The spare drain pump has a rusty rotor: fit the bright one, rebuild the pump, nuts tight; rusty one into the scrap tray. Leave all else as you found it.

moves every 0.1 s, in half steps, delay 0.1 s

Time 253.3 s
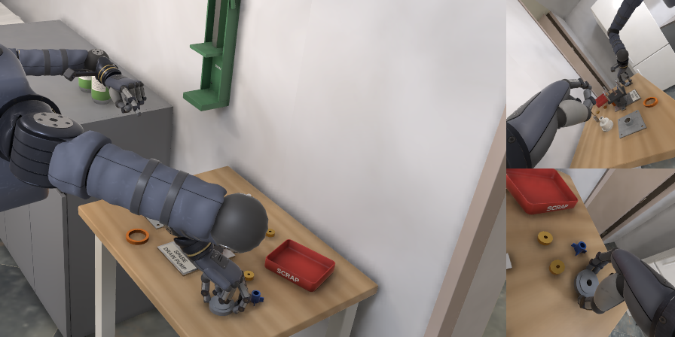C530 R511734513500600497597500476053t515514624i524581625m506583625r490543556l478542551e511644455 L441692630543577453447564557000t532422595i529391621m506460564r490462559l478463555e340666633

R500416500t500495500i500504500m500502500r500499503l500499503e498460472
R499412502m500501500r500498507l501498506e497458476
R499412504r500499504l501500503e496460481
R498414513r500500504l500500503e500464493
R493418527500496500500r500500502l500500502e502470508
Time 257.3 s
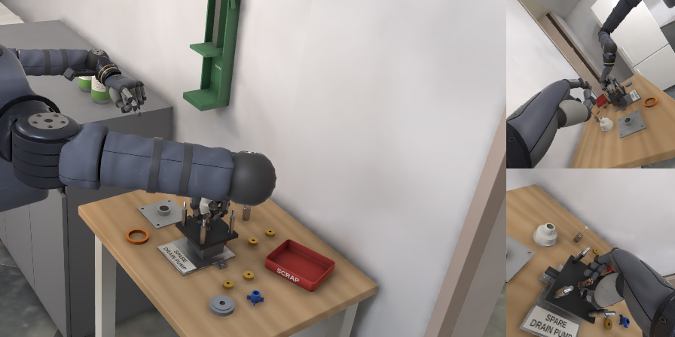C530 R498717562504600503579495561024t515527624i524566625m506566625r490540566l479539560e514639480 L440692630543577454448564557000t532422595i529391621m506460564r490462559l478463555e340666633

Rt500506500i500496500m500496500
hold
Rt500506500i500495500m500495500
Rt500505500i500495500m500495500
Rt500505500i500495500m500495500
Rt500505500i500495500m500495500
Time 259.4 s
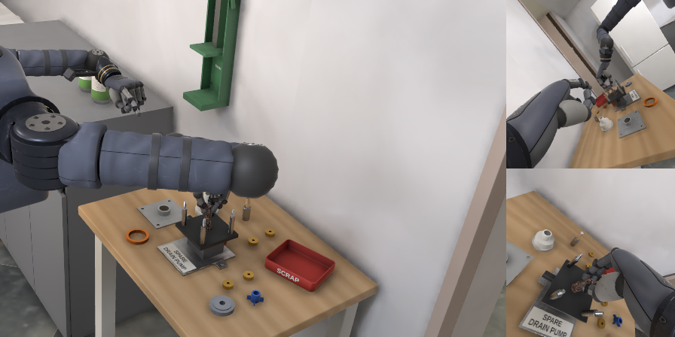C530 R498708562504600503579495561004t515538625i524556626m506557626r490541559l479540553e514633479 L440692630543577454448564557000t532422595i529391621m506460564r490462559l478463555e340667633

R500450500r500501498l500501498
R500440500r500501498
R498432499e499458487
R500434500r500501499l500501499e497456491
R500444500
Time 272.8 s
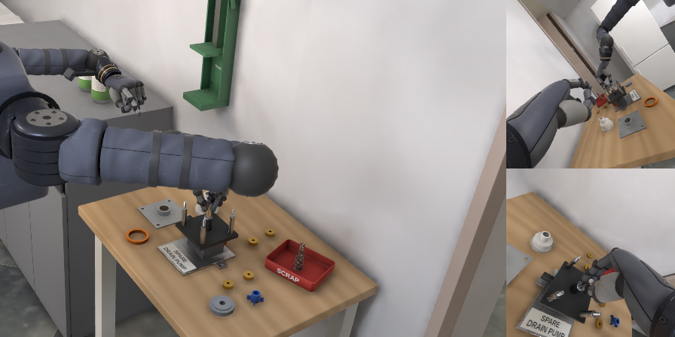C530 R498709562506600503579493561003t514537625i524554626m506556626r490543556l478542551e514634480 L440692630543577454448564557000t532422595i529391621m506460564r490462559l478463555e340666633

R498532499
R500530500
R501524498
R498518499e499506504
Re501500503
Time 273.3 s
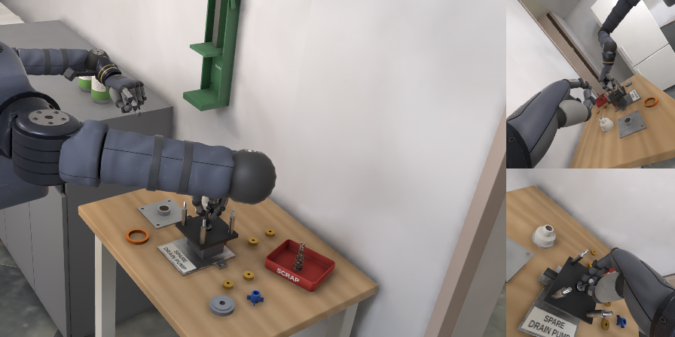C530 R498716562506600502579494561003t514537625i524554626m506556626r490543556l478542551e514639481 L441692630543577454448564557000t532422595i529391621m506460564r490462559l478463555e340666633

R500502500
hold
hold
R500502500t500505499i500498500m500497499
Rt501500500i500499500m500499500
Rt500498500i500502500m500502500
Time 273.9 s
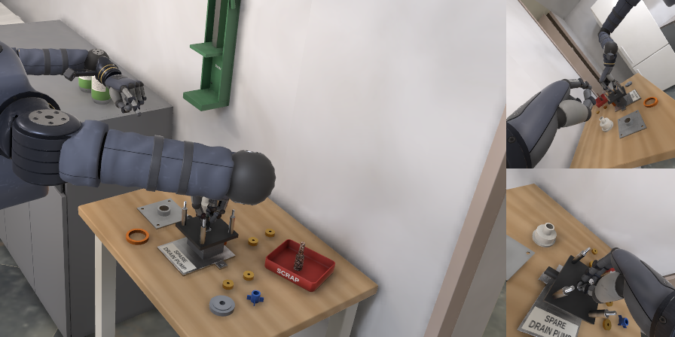C530 R498717562506600503579493561004t515536625i524554626m506556626r490543556l478542551e514639481 L440692630543577454448564557000t532422595i529391621m506460564r490462559l478463555e340665633

R500500500t500497500i500503500m500503500
R500498500t500497500i500505500m500504500
R500494500t500493500i500509500m500507500r500499502l500499501
R498480499t500493499i500510499m500508499r500497503l501497503
R498468499r500498506l501498505
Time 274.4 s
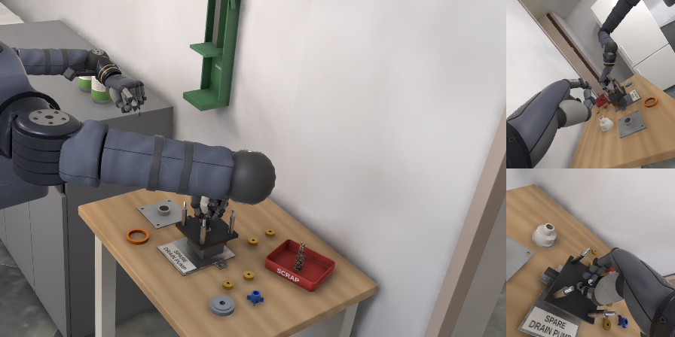C530 R498715562506600503579493561019t515529625i524563626m506564626r490542557l478540552e514638481 L441692630543577454448564557000t532422595i529391621m506460564r490462559l478463555e340666633

R500464500t500498500m500502500r500499504
R500468500i500501500l500500502e502474497
R501482498r500500502l500500502e501482498
hold
R500500500r500500502
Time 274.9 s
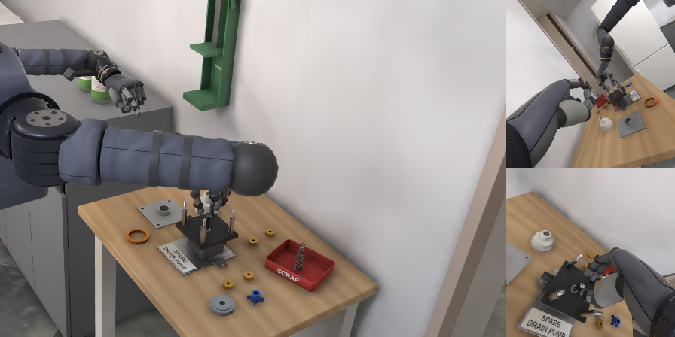C530 R498709562506600503579493561024t515527625i524567625m506566626r490541562l478539556e514634480 L440692630543577454448564557000t532422595i529391621m506460564r490462559l478463555e340666633

Rr500500502l500500502
R500496500t500496500i500503501m500504500r500500502
R501474496t500488500i500512501m500512500r500500502
R504452488500502500500t500481500i500519500m500519500r500500502l501500501
R509450465500512500500m500515499
R515460443499524502500
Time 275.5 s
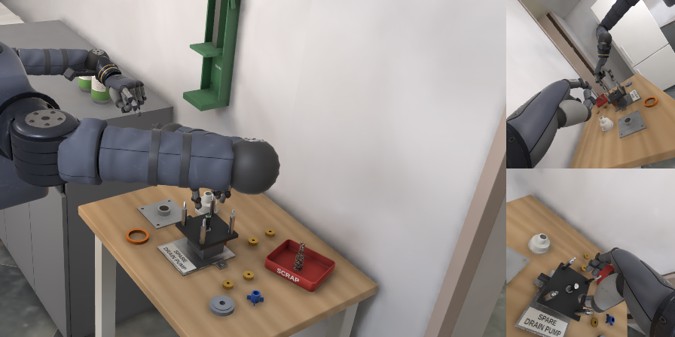C530 R499701558506600502581493558058t515511625i524584626m506583626r490540566l479539559e515630475 L440692630543577453448564557000t532422595i529391621m506460564r490462559l478463555e340666633

R519476426499540504500e497488454
R523492414499552504500m500501500e496496453 Le500494500
R525500408499554504500e494502445
R526504406499554504500e491506443
R526508406499560504500e490508447
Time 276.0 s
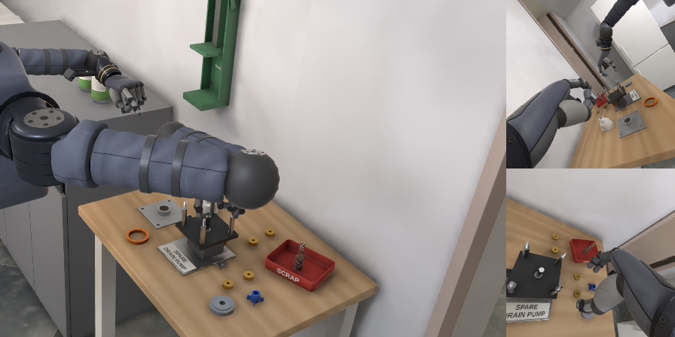C530 R505698535503600501599497517064t514508625i524586625m506586625r490540566l479539559e513629460 L440692630543577453448564557000t532422595i529391621m506460564r490462559l478463555e340665633

R523516407499564504500e490512452
R522536415499554504500e487520455
R520554429498536503500e488522458
R515572450499516502500e489526473
R508584471500504500500
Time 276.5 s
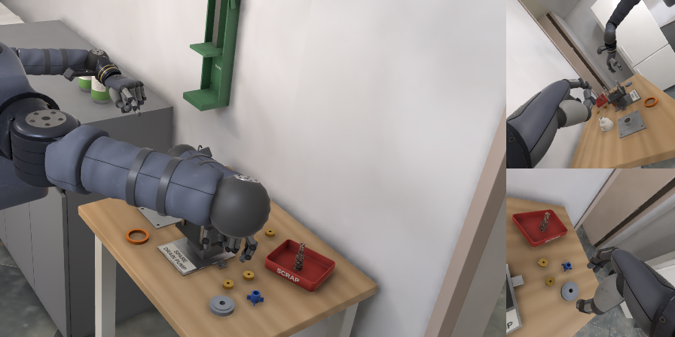C530 R511710514500600500597500477064t514508625i524586625m506586625r490541566l479539559e510635448 L440692630543577454448564557000t532422595i529391621m506460564r490462559l478463555e340665633

R502588487
R499586497
R500570500
R500552500e504518519
R500526500
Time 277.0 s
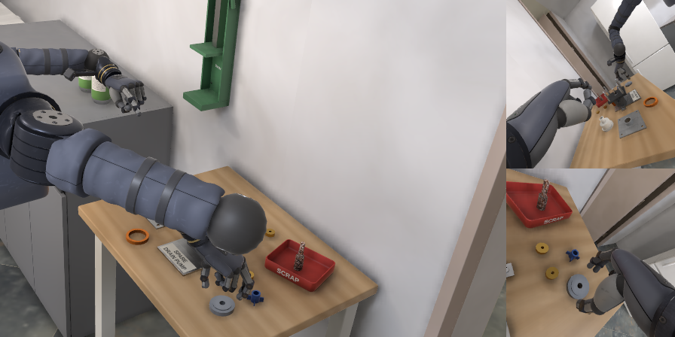C530 R511730513500600500597500477064t515508625i524586625m506586625r490540566l479539559e510643452 L441692630543577454448564557000t532422595i529391621m506460564r490462559l478463555e340665633

R500508500
hold
hold
R501516498
R502532497
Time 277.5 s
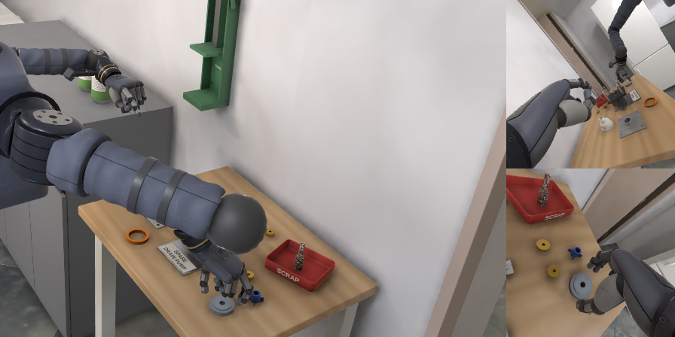C530 R511733513500600500597500477064t515508625i524586625m506586625r490540566l479539559e511644453 L440692630543577454448564557000t532422595i529391621m506460564r490462559l478463555e340665633

R501532498
R500522500
R500512500
hold
hold
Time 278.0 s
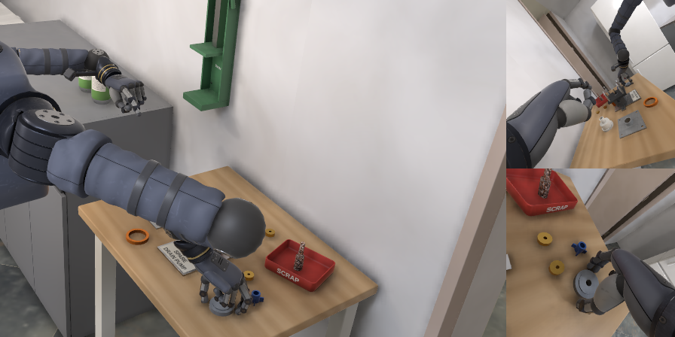C530 R511738512500600500597500477064t515508625i524586625m506586625r490540566l479539559e510647455 L440692630543577454448564557000t532422595i529391621m506460564r490462559l478463555e340665633

hold
Rt500507500i500491500m500492500
R500500500t500511500i500488500m500489500
Rt501500500i500498500m500497500
Rt501504500i500499500m500498500r500500499
Rt501510499i499497500m500497499r500500497l500500498
Rt501516498i499493499m500493498l500500497
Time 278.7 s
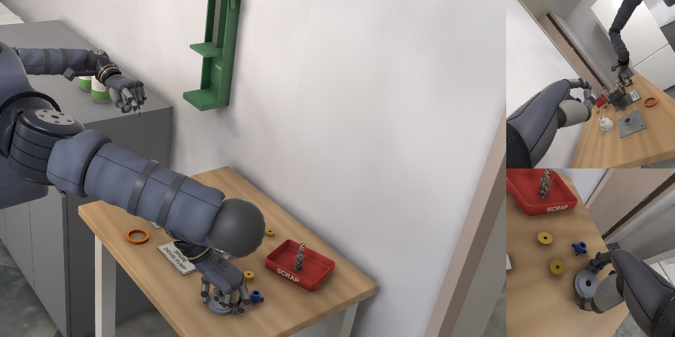C530 R511738512500600500597500477051t515513625i524579625m506579625r490541566l479539559e510647455 L440692630543577454448564557000t532422595i529391621m506460564r490462559l478463555e340665633

Rr500500497
Rt500514498i500491499m500491499r500500497l501501497
R500490500m500491499
R500474500r500500497l501501498
R500462500i499493499r500500497l500500498
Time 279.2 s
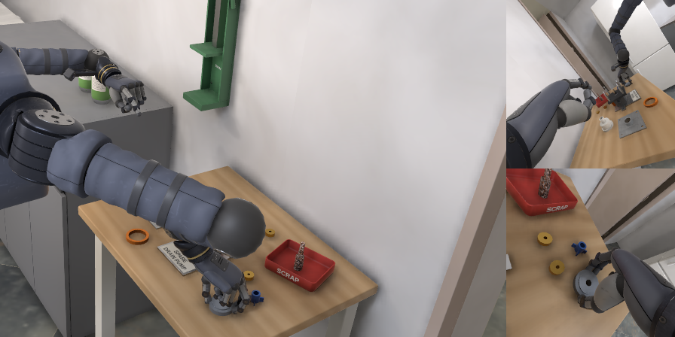C530 R511737512500600500597500477047t515515625i524577625m506578625r490540561l479540555e510646454 L441692630543577454448564557000t532422595i529391621m506460564r490462559l478463555e340665633

R500458500
R500470500t501515498r499501497l500500498e500484493
R500486500e502488501
hold
Rr500501499l500501499
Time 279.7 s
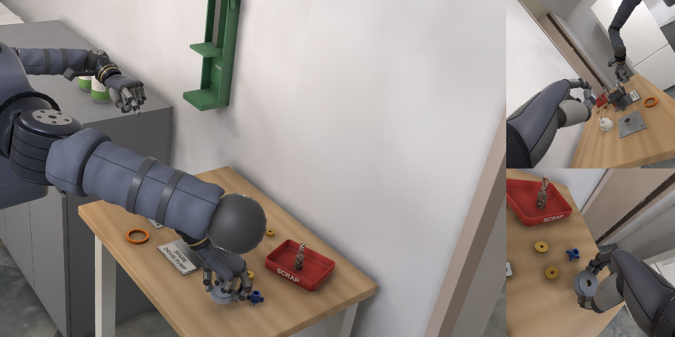C530 R511729512500600500597500477047t515515625i524577625m507577625r490541557l479540552e510642452 L440692630543577454448564557000t532422595i529391621m506460564r490462559l478463555e340665633

hold
R500484500
R500458500r500501499l500501499
R500434500
R500420500
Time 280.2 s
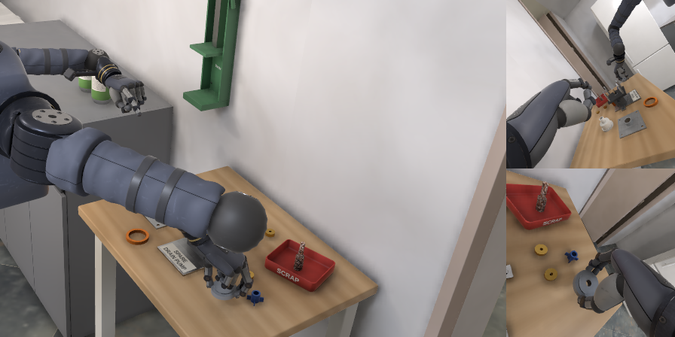C530 R511723513500600500597500477047t515515625i524577625m507577625r490542556l478542551e510639449 L441692630543577454448564557000t532422595i529391621m506460564r490462559l478463555e340665633

R497414508e498464489
R495414518e502466504
R490420539500490500500e508470520
R484434562500474500500e511474537
R480454581497456501500e515474552
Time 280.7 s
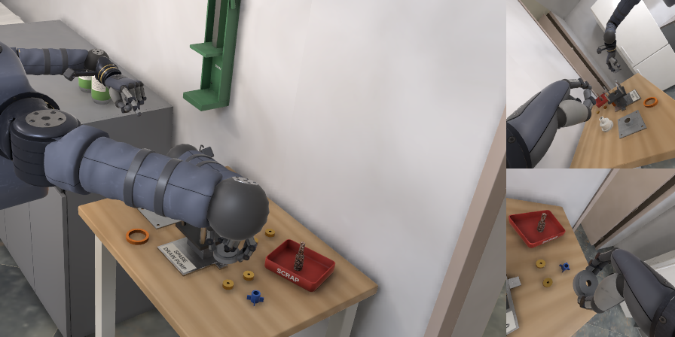C530 R510701519500600501598500482047t515515625i524577625m507577625r490542556l478542551e511631451 L440692630543577454448564557000t532422595i529391621m506460564r490462559l478463555e340665633

R477476593497442501500
R475492599500438500500
R474498601501442498500
R475502599501440498500e507490561
R476504598500434500500
